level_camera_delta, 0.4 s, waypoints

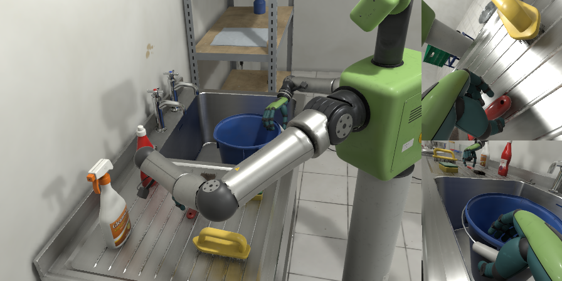R 223 901 1509, 0 83 -56, -84 -30 -45, 51, tips 15 14 124, 21 80 125, 4 80 125, -12 81 122, -27 82 109. L -122 845 960, 6 98 21, -97 1 26, 26, tips 15 -18 124, 15 -76 126, 6 -43 74, -10 -40 67, -22 -39 60. Camera 1763, -4 53 85, 100 7 0

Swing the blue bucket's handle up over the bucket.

R493519479500500500501t500500500i500501500m500500500r500500500l500501500 L501511503500500500499t500500500i500501499m500500500l501501499
